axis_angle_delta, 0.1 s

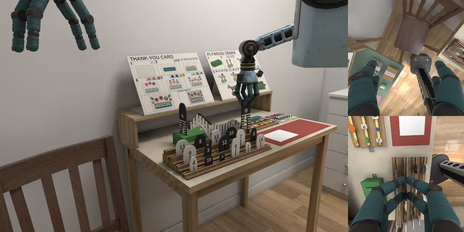R 304 -413 198, 0 0 -100, -86 51 0, 0, tips 19 -8 131, 19 8 130, -19 8 130, -19 -8 130. L 498 319 447, 0 0 -100, 0 -100 0, 112, tips 19 66 131, 19 -66 131, -19 -66 131, -19 66 131. Base. Camera 107 634 427, 45 -85 -26, -89 -45 -4

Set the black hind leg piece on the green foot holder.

right position: 0.8 -0.1 5.1; rotation: 0.00 0.00 1.00 12.5; thumb: 0.0 0.5 -0.2; index: 0.0 -0.7 -0.3; middle: 0.0 -0.7 -0.3; ring: 0.0 0.7 -0.3
left position: 0.0 0.0 0.0; rotation: -0.99 0.16 -0.04 0.1
base: 0.0 0.0 0.0
